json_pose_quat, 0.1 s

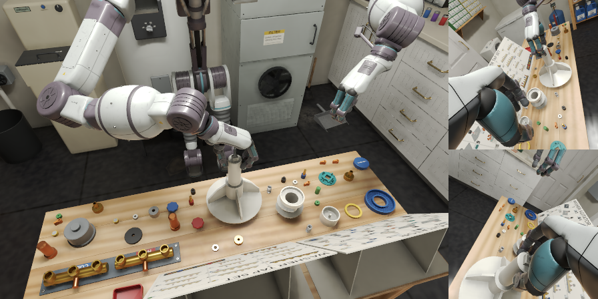R 557 7 225, -1 1 -100, 18 98 1, 32, tips 22 31 153, 34 84 155, 9 83 155. L 527 359 330, 0 0 -100, -53 85 0, 39, tips 21 -28 153, 34 -87 155, 9 -88 154. Camera 1079 -138 835, -68 15 -72, 23 97 -2
{"right": {"position": [0.557, 0.007, 0.225], "rotation": [0.005, -0.091, -0.996, -0.006], "gripper": 0.032, "thumb": [0.022, 0.031, 0.153], "index": [0.034, 0.084, 0.155], "middle": [0.009, 0.083, 0.155]}, "left": {"position": [0.527, 0.359, 0.330], "rotation": [0.002, 0.273, -0.962, -0.001], "gripper": 0.039, "thumb": [0.021, -0.028, 0.153], "index": [0.034, -0.087, 0.155], "middle": [0.009, -0.088, 0.154]}}

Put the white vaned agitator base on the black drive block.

{"right": {"position": [0.556, 0.007, 0.223], "gripper": 0.017, "thumb": [0.026, 0.065, 0.141], "index": [0.031, 0.066, 0.150], "middle": [0.008, 0.067, 0.148]}, "left": {"thumb": [0.022, -0.028, 0.153], "index": [0.033, -0.087, 0.155]}}
